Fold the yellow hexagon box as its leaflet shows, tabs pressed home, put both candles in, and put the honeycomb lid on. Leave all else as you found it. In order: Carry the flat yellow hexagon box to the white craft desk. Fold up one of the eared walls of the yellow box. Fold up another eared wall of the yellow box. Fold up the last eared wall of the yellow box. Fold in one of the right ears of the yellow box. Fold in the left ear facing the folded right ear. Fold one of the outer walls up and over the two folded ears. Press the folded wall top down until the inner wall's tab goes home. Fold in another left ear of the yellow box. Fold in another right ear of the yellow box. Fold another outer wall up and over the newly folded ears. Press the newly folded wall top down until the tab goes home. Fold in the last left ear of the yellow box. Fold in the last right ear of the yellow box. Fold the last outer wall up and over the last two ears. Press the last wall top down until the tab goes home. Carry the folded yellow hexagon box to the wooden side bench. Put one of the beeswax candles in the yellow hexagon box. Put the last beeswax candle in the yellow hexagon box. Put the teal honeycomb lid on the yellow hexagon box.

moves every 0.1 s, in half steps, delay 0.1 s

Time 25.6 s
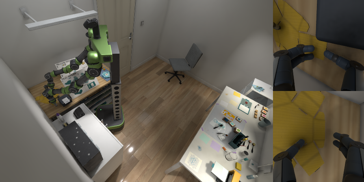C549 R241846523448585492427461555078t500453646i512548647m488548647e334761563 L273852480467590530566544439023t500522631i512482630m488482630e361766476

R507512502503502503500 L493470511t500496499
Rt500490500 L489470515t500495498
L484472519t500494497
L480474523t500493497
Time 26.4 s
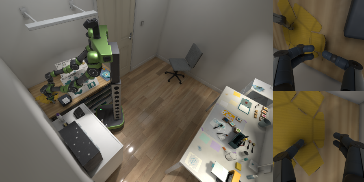C549 R241846523448585492427460556079t500451646i512548647m488548647e334762563 L269843484467590530565545439017t500516628i512482630m488482630e359764478

L527508477t500502501
L532526470t500503502
L529538472
L520544480t500502501
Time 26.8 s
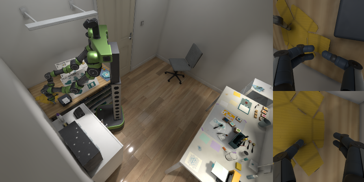C549 R241846523448585492427460556080t500451645i512548647m488548647e334762564 L272845481467589530565545439018t500517629i512482630m488482630e364768477

L512544490
L502532499
L494518505
L488506513
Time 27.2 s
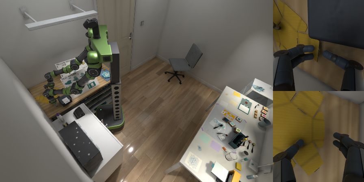C549 R241846523448585492427460556080t500451645i512548647m488548647e334762563 L275852479467589531565545439020t500519630i512482630m488482630e364768476

Rt500491500 L485500516501500502500
L483494517505500506500
L486490515509500511500
L492490509508500509500
